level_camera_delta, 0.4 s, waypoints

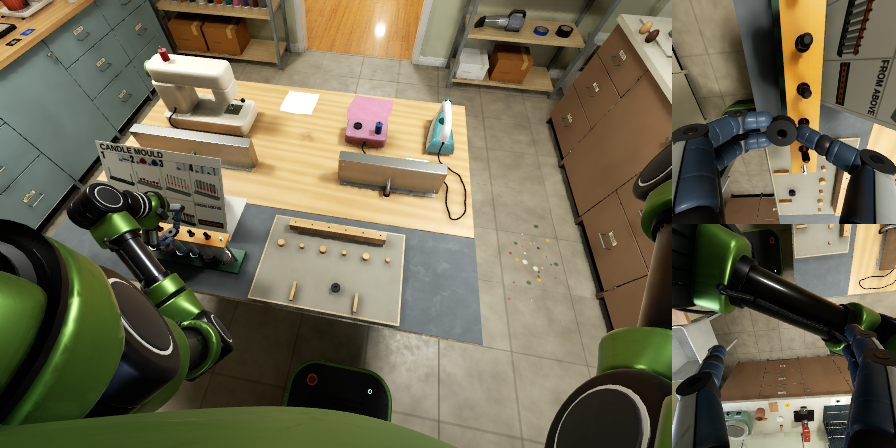R 373 182 67, 0 100 0, 18 0 98, 126, tips 0 -75 146, 12 74 147, -12 74 147. L -452 701 390, 0 100 -2, 35 2 94, 21, tips 0 19 129, 12 -20 131, -12 -19 130. Base. Head 10 59. Camera 1769, 0 86 52, 100 0 0

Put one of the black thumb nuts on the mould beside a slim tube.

R499500500500500500500 L331488554500481501485t500494497i500506498m500505498 B500500500
